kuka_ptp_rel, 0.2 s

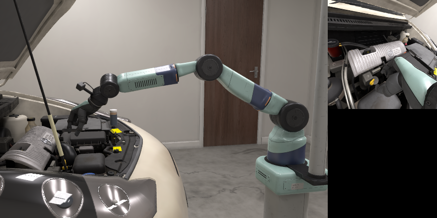R joints -82 60 4 40 -28 41 68, 150 844 925, -19 33 -93, 81 59 5, 22, tips 15 21 125, 15 73 126, 6 44 74, -10 40 66, -22 39 59. Camera -1082 713 1211, 97 -18 -17, -19 -98 0

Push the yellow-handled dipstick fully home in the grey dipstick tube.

PTP_REL {A1 0.03, A2 -4.23, A3 -0.33, A4 5.22, A5 -0.05, A6 -0.92, A7 0.58}
GRIP(22.1)
SET_little({little_x 0.8, little_y 0.3, little_z 1.0})
